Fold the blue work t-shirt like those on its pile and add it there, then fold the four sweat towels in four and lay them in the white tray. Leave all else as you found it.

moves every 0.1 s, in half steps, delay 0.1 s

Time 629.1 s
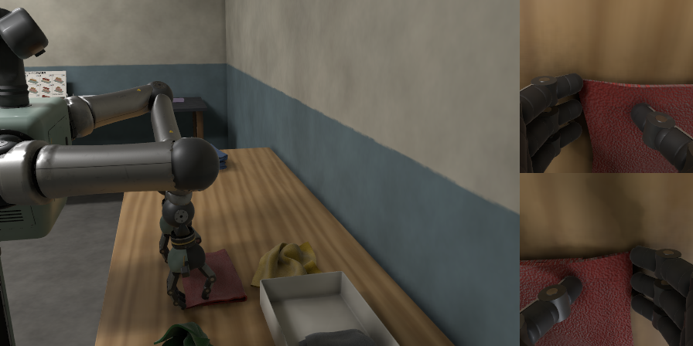C517 R462664518512599502403512478039t500471645i523528647m500528647r477528647e473561455 L445664574512599503597488522040t500530645i523473646m500472646r477472647e419555632

R503506501502502496500t500512497i500494499m500494499r500494499 L503506501500502496500t500488497i500505499m500506499r500506499
R506504501t500516496i500492498m500492498r500491498 L506506501t500485496i500508499m500508499r500508499
R504504500501500494500t500514496i500492498m500492498r500492498 L503504501500500496500t500487496i500507499m500507498r500508498
R503502501t500510497i500493499m500493499r500493499 L503502501500500496500t500490498i500506500m500506499r500507499
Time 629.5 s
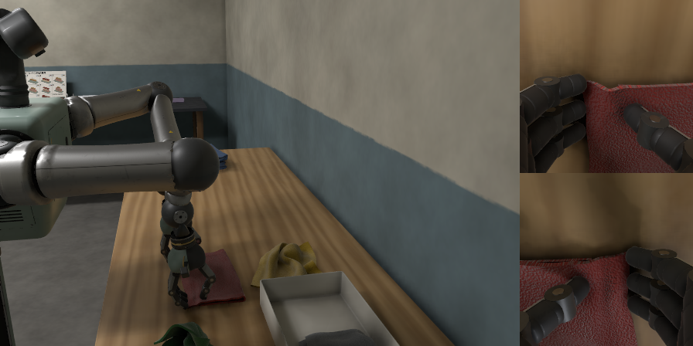C517 R462665519513599503403514480026t500479643i523523646m500523646r477523646e473561455 L445665574514599503597486521026t500521643i523477645m500477646r477477646e419556633

R500502500500500496500t500507498i500494499m500494499r500494499 L500502500501500494500t500493498i500505500m500506499r500506499
R503502501501500494500t500505499i500495500m500495500r500495500 L503502501t500494499i500505500r500505500
R503504501t500505500i500496500m500496500r500496500 L503504501501500497500t500495499i500505500m500505500r500504500
R504504500501500497500t500504500i500496500m500496500r500496500 L503504501501500497500t500495500m500504500r500504500
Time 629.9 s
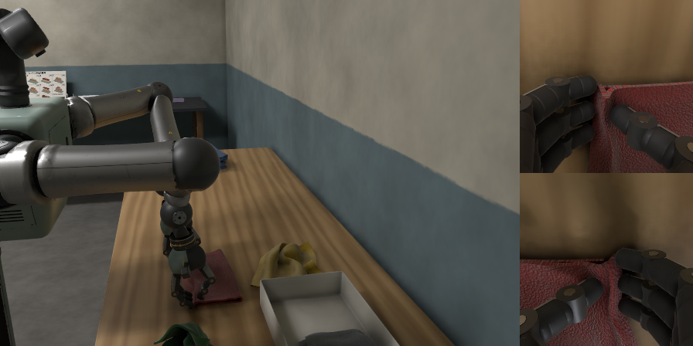C517 R463665519517598503404517479010t500489640i523515644m500516645r477516645e473561456 L446665574516599503596483521010t500512640i523484644m500484645r477484645e419556633

R504502500501500497500t500505499i500496499m500495499r500496499 L503502501501500497500t500496500i500504500m500505500r500504500
R504504500501500497500r500496499 L503502501500500496500t500496499m500505499r500504499
R504504500502500496500t500505499i500497500m500494499r500496499 L503504501501500494500t500495499i500504500m500506499r500504499
R504504500i500497500 L503504501r500504499
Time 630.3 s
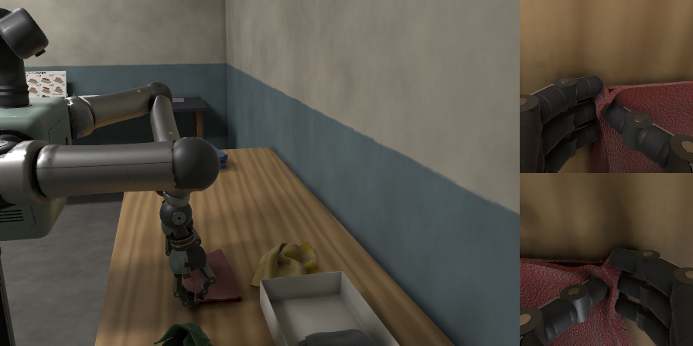C517 R464665519518598504404519479006t500491640i523512644m500516645r477513645e473561456 L447665574519598503596481521005t500508640i523488644m500486645r477488645e419556633

R504504500501500497500m500493499 L504504500t500495499m500506499
R507504500t500505498i500497499r500496499 L506504501i500502499m500507498r500504499
R507504500m500492498 L506504501t500495498i500502499
Lt500495498m500508498
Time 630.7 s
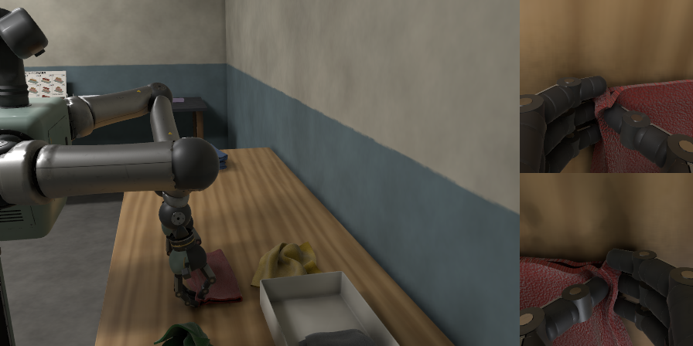C517 R465665519520598505404521479005t500492641i523509644m500515646r477511645e473561456 L448665574520598504596480520004t500507641i523491644m500486646r477491644e419557633

Rt500505498r500496499 Li500502500
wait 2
Rt500506498 Lt500494498
Ri500498500 Lr500503500
Rm500492498
Li500501500m500509498
R502502499 L500500500t500494498r500503499
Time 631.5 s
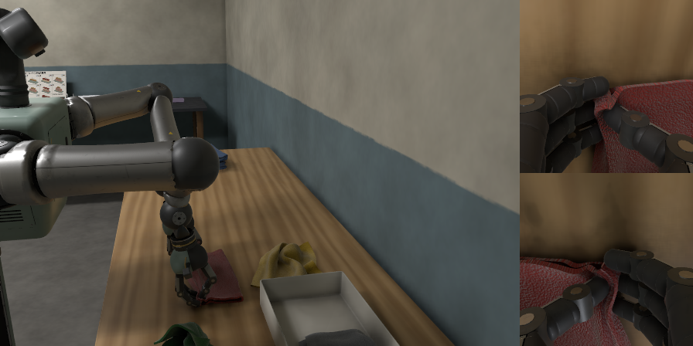C517 R465665519520598505404521479004t500493641i523508644m500515646r477510645e473561456 L449665574520598504596480520003t500507641i523493644m500486646r477492645e419556633

R502496499r500496499 L501496502i500502500
R503488501498502501500t500506498m500491498 L503488501t500493498r500503499
R503478501498502504500 L503478501499500503500t500493497m500510497r500504499
R504472502499500506500i500498500r500496499 L503472501500500504500t500493497i500502500
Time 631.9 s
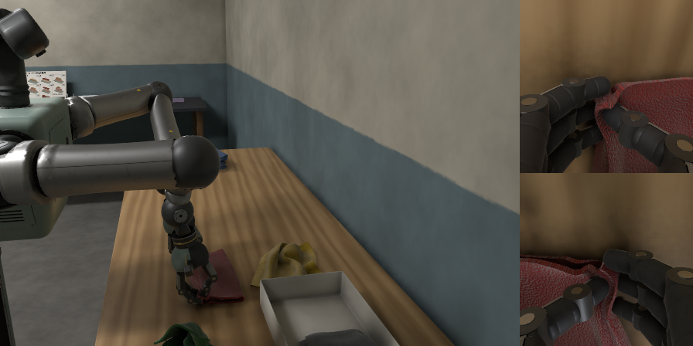C517 R466663520519598504404520480004t500493641i523507644m500514647r477509645e473560456 L449663574520598504596480520003t500506642i523494644m500486647r477493645e419556633

R508468502499500506500t500507497m500491497r500496499 L508468502500500504500t500492497
R512466504499500506500 L513466501499500506500r500504499
R515468505499500506500m500490497r500496499 L518466502499500506500i500502499m500511496
R521468503499500506500t500507497i500498499 L522468505499500506500
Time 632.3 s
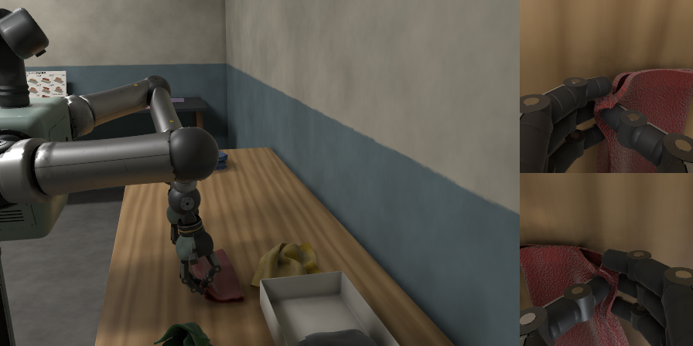C517 R468656520515599503403515480003t500493642i523506644m500514647r477508645e473556454 L451656575516599503597484521002t500506642i523495645m500486647r477494645e417551633

R527470504499500506500 L528470506499500506500t500492496i500502499m500512496
R527474504499500506500t500508497r500496499e496474500 L528474506500500507500
R524480504499500506500e493462504 L525480505499500506500
R519486504e494468506 L519484504498500504500r500503499
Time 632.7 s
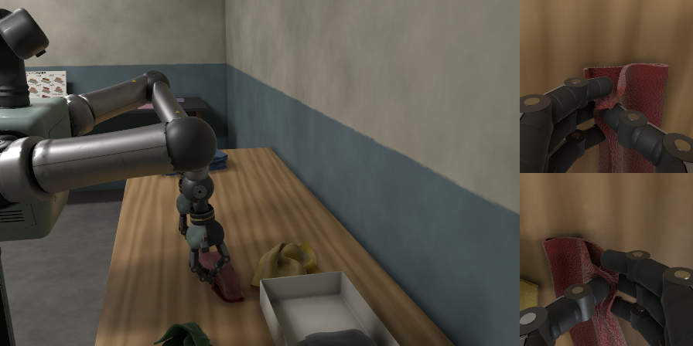C517 R474650522511599502403511479003t500493642i523505644m500514647r477508645e472551453 L457649576511599502597489521002t500506642i523496644m500486647r477495645e417547633

R514488503499500503500m500489496r500495498 L515490505499500503500
R510494501t500508496i500498500 L511494502
hold
R499500498
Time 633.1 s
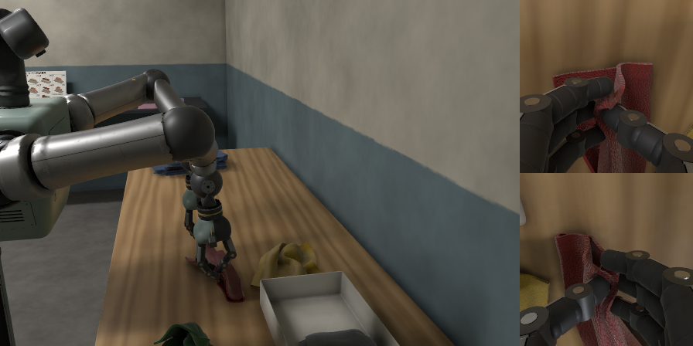C517 R477648522509600502403509479003t500494642i523505644m500514648r477508645e472547454 L461647577509600502597491521002t500506642i523496644m500486648r477495645e417546632

hold
hold
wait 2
R501502497
hold
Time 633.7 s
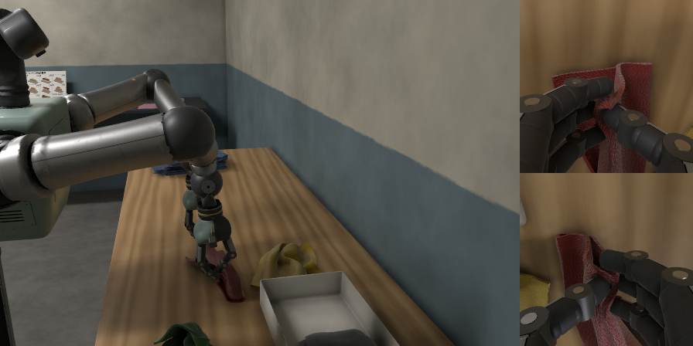C517 R477648522509600502403509479003t500494642i523504644m500514648r477508645e472547454 L461647577509600502597491521002t500506642i523496644m500486648r477495645e418546632

hold
hold
R493504497 L497502499
R489508498
R483512496 L496504498
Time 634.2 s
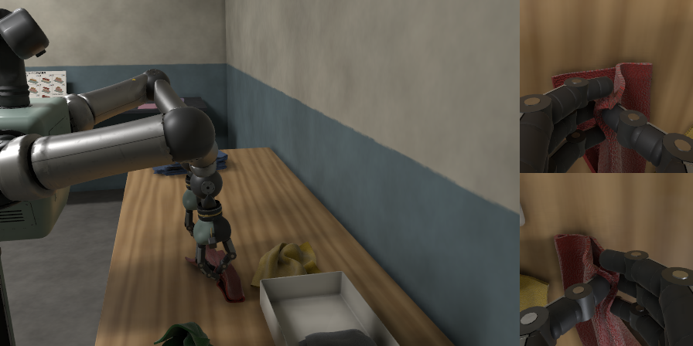C517 R476648522509600502403509479003t500494642i523504644m500514648r477508645e472547454 L460648577509600502597491521002t500506642i523496644m500486648r477495645e418546632

R479518497 L493506497
R476524496501500497500 L492508495
R475528497 L492508495500498500500
R473530496 L493510497
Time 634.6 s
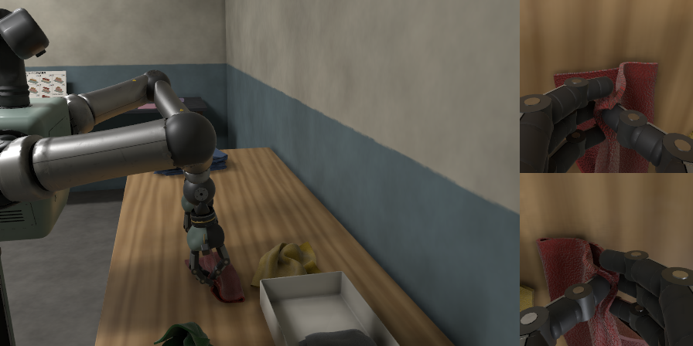C517 R472653522510599502403510480003t500494642i523504644m500514648r477507645e472549455 L460649576509600502597491521002t500506642i523496644m500486648r477495645e418547632

R475530495502498499500 L493510497
R480528494 L495508496501500502500
R484526494500500500500 L495506496
R490520495 L496504498e504496495
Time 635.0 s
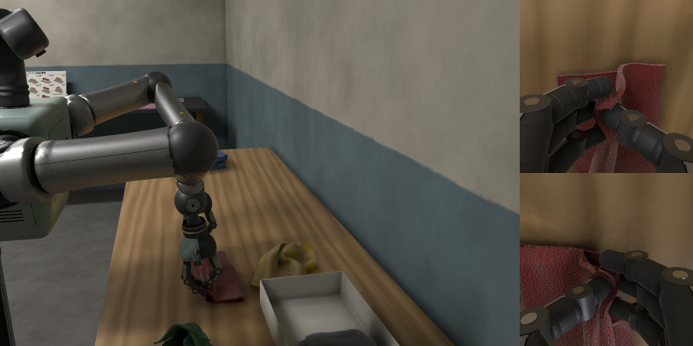C517 R468659521510599502403511479003t500494642i523504644m500514648r477507645e473554455 L459651576508600502597491521002t500506642i523496644m500486648r477495645e419548631

R493512497 L496502498
R493506497t500504498i500501500m500491497r500499499
R493500497t500498501i500505502m500495498r500502501
R494498499t500490503i500511503m500501499r500508502
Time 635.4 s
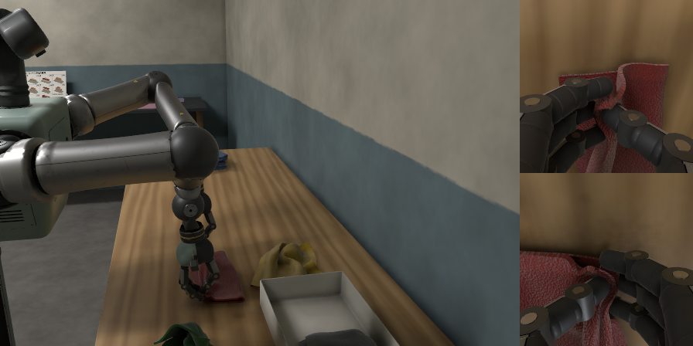C517 R466661520510599502403510479004t500493642i523505644m500514648r477507645e473556456 L458652576508600502597491521002t500506642i523496644m500486648r477495645e419547631

R494498499t500492503i500507502m500498499r500505502
R493498497t500490502i500508501m500502499r500508501
R494496499t500496501i500502500m500501500r500502500
R494496499t500495500i500505500m500504500r500504500 Lt500491496r500503499
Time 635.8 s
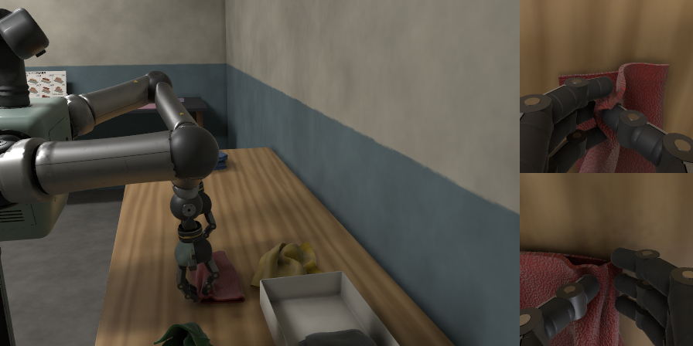C517 R465661520510599502403510479013t500484645i523514647m500514646r477515647e473556456 L458652576508600502597491521002t500506642i523496644m500486648r477496645e419547631

R494498499t500499500i500502500m500501500r500501500
R494498499t500496500i500505500m500504500r500504500
R494498499t500499500i500501500m500501500r500501500 Li500502500
R493498497t500496500i500504500m500505500r500504500 Lm500513496
